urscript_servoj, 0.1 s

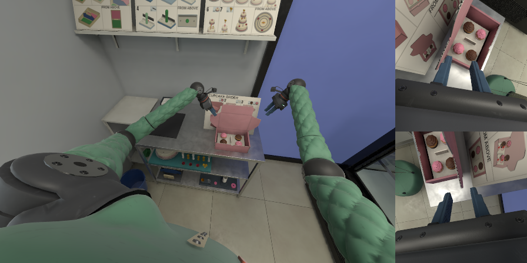R joints 58 2 -26 51 50 -104 -84, 998 -3 275, -15 40 -91, 94 35 -1, 35. L joints 33 43 -27 98 72 -79 -27, 833 311 259, 26 -51 -82, -82 -56 9, 35. Torso joints 931. Base. Head 30 46. Camera 138 45 840, 60 34 -72, 50 -87 0
servoj([1.0209, 0.0281, -0.4568, 0.8923, 0.8668, -1.8120, -1.4686]) # right
rq_move(173) # right
servoj([0.5756, 0.7472, -0.4656, 1.7042, 1.2644, -1.3831, -0.4683]) # left
rq_move(173) # left
set_torso([0.931])
set_base([0.000, 0.000, 0.0000])
set_head([0.5189, 0.7979])

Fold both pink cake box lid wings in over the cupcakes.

servoj([1.0216, 0.0281, -0.4566, 0.8906, 0.8670, -1.8118, -1.4697]) # right
servoj([0.5413, 0.7627, -0.4161, 1.6114, 1.3870, -1.3315, -0.7420]) # left
set_head([0.5172, 0.7989])
